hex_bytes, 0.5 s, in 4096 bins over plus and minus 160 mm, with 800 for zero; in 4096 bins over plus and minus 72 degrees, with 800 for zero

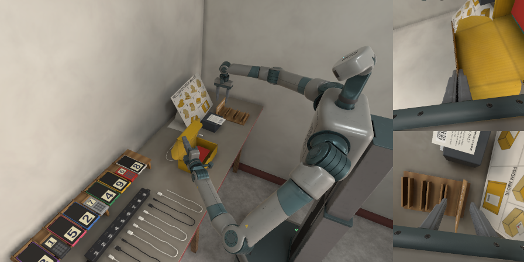R 212 967 1520, -1 100 -1, -90 0 43, 60. L -48 882 978, -34 -9 94, -11 99 6, 2. Base. Camera 1096, 1 64 77, 100 -2 0

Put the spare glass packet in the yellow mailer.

75083CA3B8058028028828147597E369080A6BCFFF800800800
